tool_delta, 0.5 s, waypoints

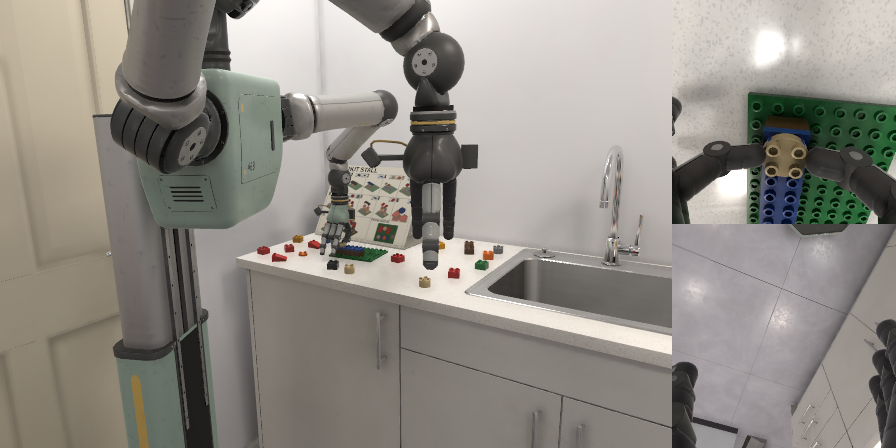R 126 176 660, 0 100 0, 21 0 98, 126, tips 0 -75 145, 23 74 147, 0 74 147, -23 74 147. L 1 438 1617, -1 100 -2, 52 2 86, 25, tips 0 23 127, 23 -79 144, 0 -20 129, -23 -88 140. Base. Camera 468, -1 22 98, 100 3 0

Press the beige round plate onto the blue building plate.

R500501499 L500500500501500500502t500501500i500502501m500499501r500500500 B500500500
